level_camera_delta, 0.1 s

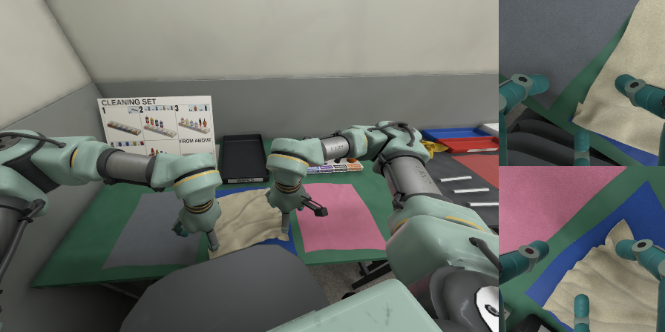R 112 450 271, 14 99 8, -94 16 -30, 76, tips 0 -46 146, 40 23 147, -40 23 147. L -129 448 212, -14 99 4, 36 1 93, 76, tips 0 46 147, 40 -23 147, -41 -23 147. Base. Head -17 43. Camera 506, 0 68 73, 100 0 0

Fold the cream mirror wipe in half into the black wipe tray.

R496493517497502501501t500500500i500500500m500500500 L503492512496489499501t500500500i500500500m500500500 B500500500 E500500
